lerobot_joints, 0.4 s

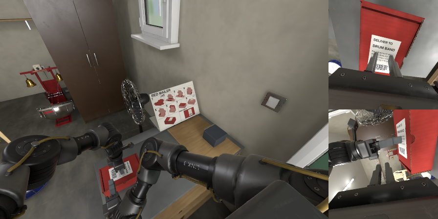R joints 63 -16 -140 87 -12 -115 59, 471 57 1009, 100 1 -5, -5 1 -100, 12. L joints 80 -9 -121 54 -60 9 -110, 560 8 945, 0 0 -100, -100 -3 0, 30. Torso joints 934. Base. Camera 128 -38 1643, 71 -35 -62, -44 -90 0
{"right_j1.pos": 62.7, "right_j2.pos": -15.9, "right_j3.pos": -139.8, "right_j4.pos": 86.8, "right_j5.pos": -11.9, "right_j6.pos": -115.3, "right_j7.pos": 58.6, "right_grip.pos": 11, "left_j1.pos": 80.2, "left_j2.pos": -9.2, "left_j3.pos": -121.3, "left_j4.pos": 54.2, "left_j5.pos": -59.9, "left_j6.pos": 8.8, "left_j7.pos": -109.6, "left_grip.pos": 28, "t1.pos": 934.4, "forward.pos": 0.0, "left.pos": 0.0, "turn_left.pos": 0.0}

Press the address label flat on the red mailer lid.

{"right_j1.pos": 62.7, "right_j2.pos": -15.8, "right_j3.pos": -139.5, "right_j4.pos": 86.4, "right_j5.pos": -12.1, "right_j6.pos": -114.7, "right_j7.pos": 58.3, "right_grip.pos": 11, "left_j1.pos": 79.0, "left_j2.pos": -9.7, "left_j3.pos": -122.2, "left_j4.pos": 52.1, "left_j5.pos": -59.1, "left_j6.pos": 9.3, "left_j7.pos": -110.7, "left_grip.pos": 28, "t1.pos": 934.9, "forward.pos": 0.0, "left.pos": 0.0, "turn_left.pos": 0.0}
